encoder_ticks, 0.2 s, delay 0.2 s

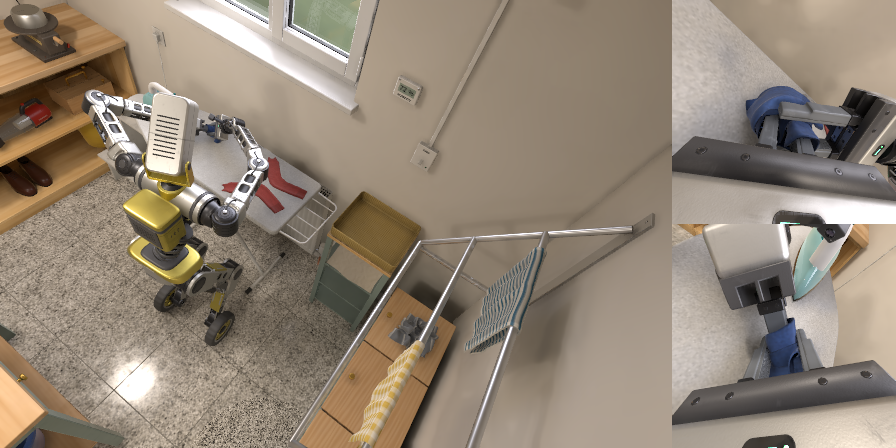R joints 87 -10 -89 50 -60 46 -88, 503 253 942, 0 80 -60, 73 41 55, 34. L joints -44 115 23 114 163 -3 164, 516 244 931, 68 -54 -48, -10 -73 68, 15. Torso joints 329. Base. Camera -514 -780 2195, 58 16 -80, 48 -86 18
3043,1936,1040,2615,1370,2574,1051,34,1551,3351,2310,3341,3902,2015,3919,15,329,0,0,2048

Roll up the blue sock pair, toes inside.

3042,1937,1040,2616,1370,2573,1052,33,1617,3337,2254,3356,3897,2000,3922,15,329,0,0,2048
